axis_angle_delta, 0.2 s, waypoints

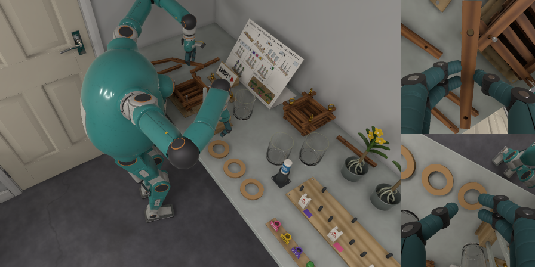R 305 -313 206, -1 -1 -100, -70 71 0, 25, tips 0 -22 146, 12 21 147, -12 20 146. L 344 235 142, 0 1 -100, -56 -83 -1, 12, tips 0 14 144, 12 -14 146, -12 -14 146. Base. Camera -2 -1051 1178, 19 60 -78, 96 -29 1

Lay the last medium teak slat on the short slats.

right position: 0.0 0.0 0.0; rotation: 0.02 -0.87 -0.49 0.9; gripper: 2.5; thumb: 0.0 0.1 0.0; index: 0.0 0.0 0.0; middle: 0.0 0.0 0.0
left position: -1.8 -5.7 1.0; rotation: -0.05 0.01 -1.00 13.5; gripper: 0.1; thumb: 0.0 -2.4 -1.3; index: 0.0 1.9 -0.9; middle: 0.0 1.9 -0.9
base: 0.0 0.0 0.0
